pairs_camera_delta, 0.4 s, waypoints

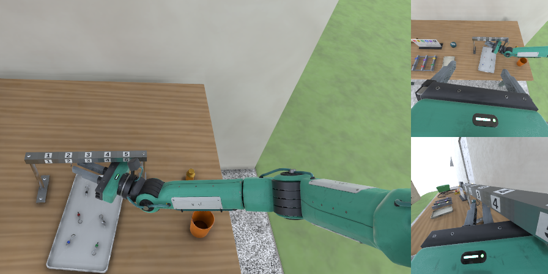R -337 80 881, -93 -37 -1, 28 -72 64, 14. L -286 174 377, -22 -21 95, 95 15 25, 110. Camera 902, 16 -62 -77

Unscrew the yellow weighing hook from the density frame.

R: position x=-13 y=-4 z=+1 rotation rx=+0.0 ry=+0.1 rz=-0.1 | L: position x=+0 y=+0 z=+0 rotation rx=+0.0 ry=-0.1 rz=+0.0
